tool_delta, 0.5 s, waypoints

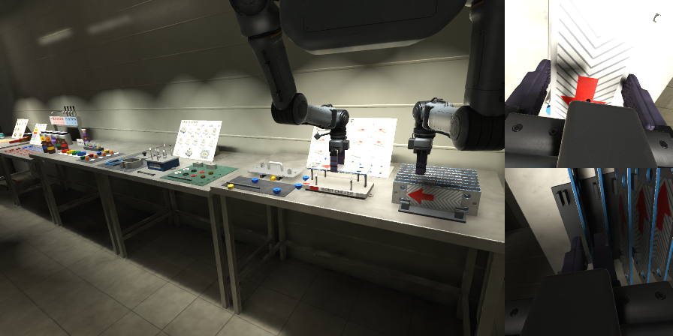R 575 356 953, 1 100 0, 58 -1 82, 14. L 343 389 1171, 1 100 2, -55 2 -84, 89. Base. Camera 505, -2 30 95, 100 8 0

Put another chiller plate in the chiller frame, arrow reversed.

R494494517500500497500 L500500502498500501492
